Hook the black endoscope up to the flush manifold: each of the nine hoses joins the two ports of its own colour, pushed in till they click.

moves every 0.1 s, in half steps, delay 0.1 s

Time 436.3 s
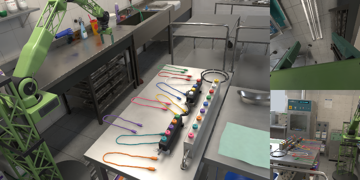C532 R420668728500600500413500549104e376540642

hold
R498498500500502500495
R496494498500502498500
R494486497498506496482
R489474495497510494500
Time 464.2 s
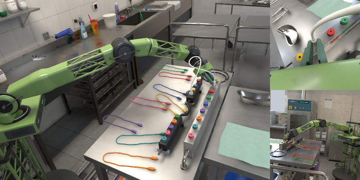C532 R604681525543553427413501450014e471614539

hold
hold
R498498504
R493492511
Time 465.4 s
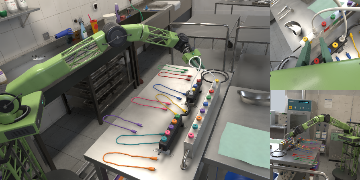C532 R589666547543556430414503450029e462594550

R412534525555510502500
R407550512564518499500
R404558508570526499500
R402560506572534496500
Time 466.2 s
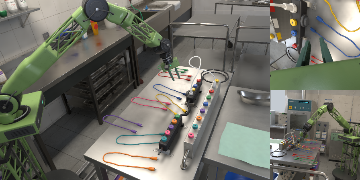C532 R549685553534593487407535508029e446552536

R441532456555560492500
R450528443550564493500
R458522440543562491500
R462520444535558490500
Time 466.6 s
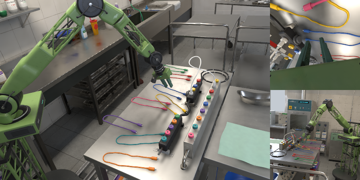C532 R537691544539592507425528560029e443543523

R466516447529554491500
R464516447529554489500
R462518442527558487500
R461520438525560485500
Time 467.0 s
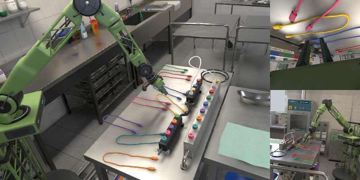C532 R529695532551586509459515590029e442540516

R462520440521558486500
R464518445517552486500
R471514453511542487500
R480510466505530489500
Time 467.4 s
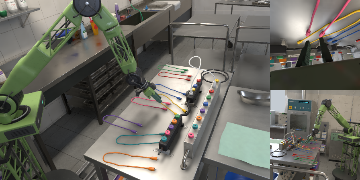C532 R521699519561579498500502600029e443540513

R488506479503518494500
R495502492502508498500
R500500498
hold
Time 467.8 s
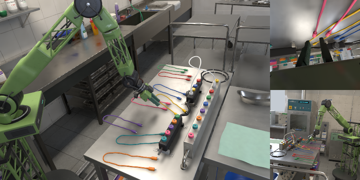C532 R519700515564577493512500599029e444541514

hold
R510512499
R520526500
R532540499
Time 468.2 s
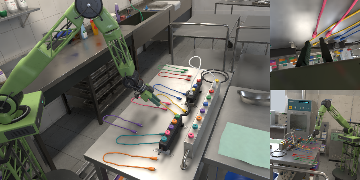C532 R520702515564577493511500599029e444542514

R536542496500500498500
R530536497
R520526498
R510512499
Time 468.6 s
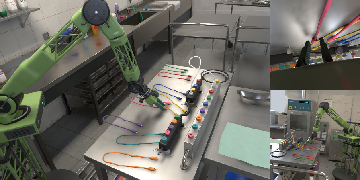C532 R527710515564576492511500599029e451551514

hold
hold
R498498502500500500472
hold
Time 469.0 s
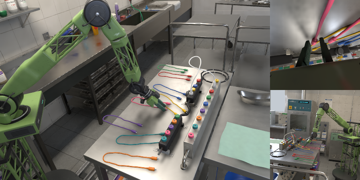C532 R528711515564576493511500599029e452553513

R500500500
hold
hold
hold
